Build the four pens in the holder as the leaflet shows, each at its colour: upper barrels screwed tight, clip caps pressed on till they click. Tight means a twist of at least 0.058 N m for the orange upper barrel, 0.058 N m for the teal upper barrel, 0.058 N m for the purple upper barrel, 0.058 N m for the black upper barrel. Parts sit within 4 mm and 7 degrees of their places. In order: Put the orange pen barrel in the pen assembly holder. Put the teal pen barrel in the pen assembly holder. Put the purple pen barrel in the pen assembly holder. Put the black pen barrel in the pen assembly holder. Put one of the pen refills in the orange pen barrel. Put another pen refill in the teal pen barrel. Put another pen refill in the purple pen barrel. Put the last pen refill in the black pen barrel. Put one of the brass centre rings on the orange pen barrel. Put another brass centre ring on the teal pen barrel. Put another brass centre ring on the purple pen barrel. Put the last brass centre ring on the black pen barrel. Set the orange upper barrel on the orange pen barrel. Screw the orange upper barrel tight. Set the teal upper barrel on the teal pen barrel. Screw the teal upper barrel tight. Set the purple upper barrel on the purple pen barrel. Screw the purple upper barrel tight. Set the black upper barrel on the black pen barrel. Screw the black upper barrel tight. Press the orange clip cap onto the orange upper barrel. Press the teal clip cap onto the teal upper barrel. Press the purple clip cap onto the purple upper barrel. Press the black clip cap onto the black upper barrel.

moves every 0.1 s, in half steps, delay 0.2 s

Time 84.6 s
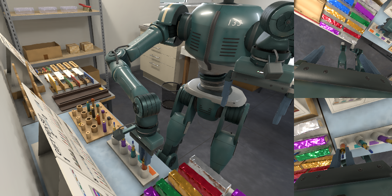C531 R503628359499600500439500579016e476567429 L567571348500600500420500560110e641524334

hold
hold
hold
hold
R500478500
R500452500500500500497
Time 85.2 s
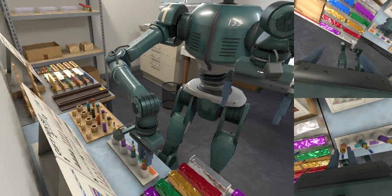C531 R503628359500600500439500579026e476567429 L567571348500600500420500560110e641524334

R497424504500500500507
R492412513502502500500
R471430540502510500500
R450460567500516500500
R438486583500522500500
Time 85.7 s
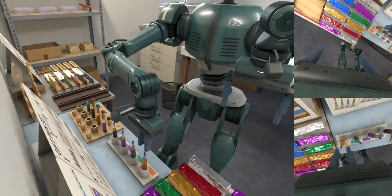C531 R501610363500600500441500581023e470559432 L567571348500600500420500560110e641524334

R437502585500524500500
R439512585502524498500
R439516585502524498500
R437520587500524500500
R437518587500524500500
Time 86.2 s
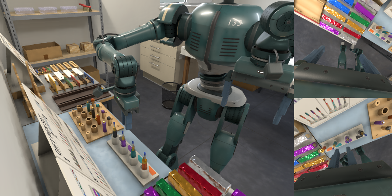C531 R484610386500600500460500592023e458559456 L567571348500600500420500560110e641524334

R439518585502522500500
R440518583502522500500
R438518583500524500500
R437518587500524500500
R437520587500524500500
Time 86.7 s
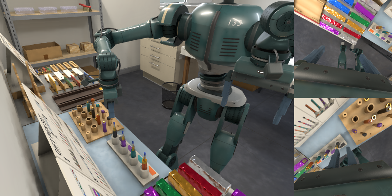C531 R466615409500600500482500598023e455556483 L567571348500600500420500560110e641524334

R440522583500524500500
R440526581500522500500
R442530578500520500500
R453534563500516500500
R464538549502512500500
